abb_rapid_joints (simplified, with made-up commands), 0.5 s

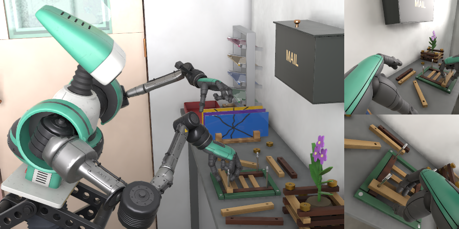R joints 78 26 -61 114 31 -93 58, 556 4 32, 5 2 -100, 98 17 5, 24, tips 15 28 124, 24 67 125, 6 68 125, -10 42 57, -22 41 51. L joints 5 71 33 107 128 -58 -15, 524 318 178, 10 -70 -70, -85 30 -42, 96, tips 15 12 123, 24 -105 124, 6 -106 125, -10 -40 66, -21 -39 60. Torso joints 91. Base. Camera 552 -1305 641, -11 95 -29, 99 10 -4
T_ROB_R: MoveAbsJ [77.6,25.7,-61.3,114.3,30.8,-92.8,58.4], v10, fine, tool0;
T_ROB_R: g_MoveTo 24.2;
T_ROB_R: Set_thumb [15.4,28.3,123.9];
T_ROB_R: Set_index [23.8,67.4,125.3];
T_ROB_R: Set_middle [6.2,67.8,124.9];
T_ROB_R: Set_ring [-9.6,42.3,56.8];
T_ROB_R: Set_little [-21.6,41.3,51.5];
T_ROB_L: MoveAbsJ [4.6,70.5,32.7,107.1,128.1,-58.0,-14.6], v10, fine, tool0;
T_ROB_L: g_MoveTo 96.0;
T_ROB_L: Set_thumb [15.1,12.3,123.0];
T_ROB_L: Set_index [23.7,-105.4,124.3];
T_ROB_L: Set_middle [5.9,-106.1,125.3];
T_ROB_L: Set_ring [-10.2,-39.9,66.1];
T_ROB_L: Set_little [-21.2,-38.6,59.8];
Set_torso [90.8];
Set_base [0.0,0.0,0.0];

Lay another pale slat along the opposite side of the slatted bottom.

T_ROB_R: MoveAbsJ [78.9,25.8,-59.2,115.1,32.9,-94.7,57.8], v40, fine, tool0;
T_ROB_R: g_MoveTo 31.6;
T_ROB_R: Set_thumb [15.4,23.2,123.9];
T_ROB_R: Set_index [23.8,69.7,125.3];
T_ROB_R: Set_middle [6.2,70.1,124.9];
T_ROB_R: Set_ring [-9.6,40.4,64.6];
T_ROB_R: Set_little [-21.6,39.5,56.3];
T_ROB_L: g_MoveTo 80.2;
T_ROB_L: Set_thumb [15.1,-0.1,124.1];
T_ROB_L: Set_index [23.7,-90.1,125.7];
T_ROB_L: Set_middle [5.9,-93.7,125.3];
T_ROB_L: Set_ring [-10.2,-39.9,66.6];
T_ROB_L: Set_little [-20.9,-38.6,59.5];
